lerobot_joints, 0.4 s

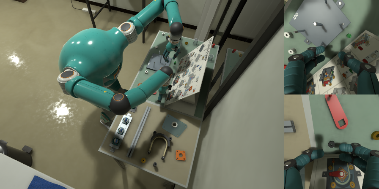R joints 134 29 -89 88 104 -80 -21, 466 88 35, 0 0 -100, -28 96 0, 30, tips 0 -24 129, 12 23 131, -12 23 131. L joints 126 109 -79 132 -70 91 108, 377 322 112, 0 0 -100, 55 84 0, 30, tips 0 24 145, 12 -23 147, -12 -23 147. Torso joints 319. Base. Camera 690 -415 965, -30 41 -86, 81 59 0
{"right_j1.pos": 134.0, "right_j2.pos": 29.1, "right_j3.pos": -88.9, "right_j4.pos": 87.8, "right_j5.pos": 104.4, "right_j6.pos": -79.6, "right_j7.pos": -21.0, "right_grip.pos": 24, "right_thumb_x.pos": 0.0, "right_thumb_y.pos": -24.0, "right_thumb_z.pos": 129.3, "right_index_x.pos": 11.5, "right_index_y.pos": 22.5, "right_index_z.pos": 130.6, "right_middle_x.pos": -11.5, "right_middle_y.pos": 23.0, "right_middle_z.pos": 130.6, "left_j1.pos": 126.5, "left_j2.pos": 108.6, "left_j3.pos": -79.3, "left_j4.pos": 131.7, "left_j5.pos": -69.6, "left_j6.pos": 91.3, "left_j7.pos": 108.3, "left_grip.pos": 24, "left_thumb_x.pos": 0.0, "left_thumb_y.pos": 23.9, "left_thumb_z.pos": 145.4, "left_index_x.pos": 11.5, "left_index_y.pos": -22.9, "left_index_z.pos": 146.9, "left_middle_x.pos": -11.5, "left_middle_y.pos": -23.1, "left_middle_z.pos": 146.9, "t1.pos": 319.2, "forward.pos": 0.0, "left.pos": 0.0, "turn_left.pos": 0.0}

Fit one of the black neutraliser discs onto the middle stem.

{"right_j1.pos": 133.4, "right_j2.pos": 28.9, "right_j3.pos": -89.2, "right_j4.pos": 87.8, "right_j5.pos": 103.8, "right_j6.pos": -79.3, "right_j7.pos": -21.8, "right_grip.pos": 23, "right_thumb_x.pos": 0.0, "right_thumb_y.pos": -23.8, "right_thumb_z.pos": 129.1, "right_index_x.pos": 11.5, "right_index_y.pos": 23.0, "right_index_z.pos": 130.5, "right_middle_x.pos": -11.5, "right_middle_y.pos": 23.4, "right_middle_z.pos": 130.8, "left_j1.pos": 126.6, "left_j2.pos": 108.8, "left_j3.pos": -79.1, "left_j4.pos": 131.8, "left_j5.pos": -69.5, "left_j6.pos": 91.4, "left_j7.pos": 108.2, "left_grip.pos": 24, "left_thumb_x.pos": 0.0, "left_thumb_y.pos": 24.2, "left_thumb_z.pos": 145.5, "left_index_x.pos": 11.5, "left_index_y.pos": -22.8, "left_index_z.pos": 146.9, "left_middle_x.pos": -11.5, "left_middle_y.pos": -23.0, "left_middle_z.pos": 147.0, "t1.pos": 318.5, "forward.pos": 0.0, "left.pos": -0.1, "turn_left.pos": 0.0}
